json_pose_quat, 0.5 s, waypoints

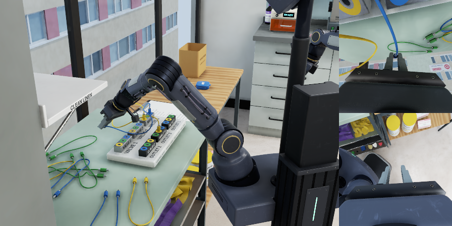R 332 -238 212, 26 26 -93, 71 -71 0, 30. L 409 594 83, 37 51 -78, -69 71 14, 12. Base. Camera -1102 713 788, 89 -24 -40, -26 -97 -1
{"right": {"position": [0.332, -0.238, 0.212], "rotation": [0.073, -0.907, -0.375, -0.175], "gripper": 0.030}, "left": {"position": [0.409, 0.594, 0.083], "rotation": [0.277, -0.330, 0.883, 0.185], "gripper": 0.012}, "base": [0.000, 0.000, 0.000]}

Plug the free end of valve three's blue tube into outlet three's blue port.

{"right": {"rotation": [0.073, -0.907, -0.375, -0.176]}, "left": {"position": [0.400, 0.566, 0.155], "rotation": [0.216, -0.041, 0.944, 0.246], "gripper": 0.000}}
